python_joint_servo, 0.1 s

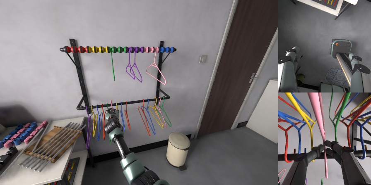R joints 39 -12 70 -46 -34 -55, 820 -202 202, 95 -26 -16, 27 96 1, 1, tips 0 -9 146, 12 8 147, -12 9 147. L joints 17 124 119 -53 90 -66, 349 401 353, 0 0 -100, 0 -100 0, 126, tips 0 75 145, 12 -74 147, -12 -74 147. Torso joints 595. Base. Head -30 23. Camera 134 -45 642, 80 -46 -39, -50 -87 0
right.servo_j([0.672, -0.211, 1.224, -0.803, -0.599, -0.964])
right.gripper.move(0.001)
right.move_thumb(0.000, -0.009, 0.146)
right.move_index(0.012, 0.008, 0.147)
right.move_middle(-0.012, 0.009, 0.147)
left.servo_j([0.288, 2.155, 2.073, -0.923, 1.565, -1.157])
left.gripper.move(0.126)
left.move_thumb(0.000, 0.075, 0.145)
left.move_index(0.012, -0.074, 0.147)
left.move_middle(-0.012, -0.074, 0.147)
torso.move(0.595)
base.move(0.000, 0.000, 0.000)
head.move(-0.525, 0.402)

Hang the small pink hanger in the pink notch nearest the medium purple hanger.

right.servo_j([0.618, -0.221, 1.371, -0.666, -0.665, -1.124])
right.gripper.move(0.000)
right.move_thumb(0.000, -0.003, 0.143)
right.move_index(0.012, 0.002, 0.145)
right.move_middle(-0.012, 0.004, 0.145)
left.servo_j([0.287, 2.157, 2.074, -0.922, 1.563, -1.157])
